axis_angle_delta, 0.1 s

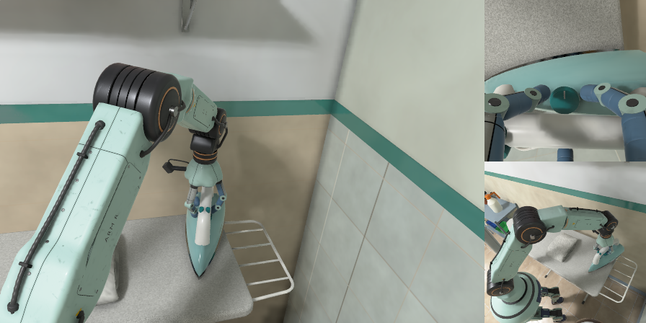R 555 110 985, 0 1 -100, 100 -4 0, 40, tips 0 -28 146, 24 14 146, -24 14 146. Camera -178 -323 1614, 79 36 -49, 46 -88 10

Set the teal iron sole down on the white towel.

position: 0.0 0.0 0.0; gripper: 3.2; thumb: 0.0 0.4 0.0; index: -0.4 -0.2 0.0; middle: 0.4 -0.2 0.0
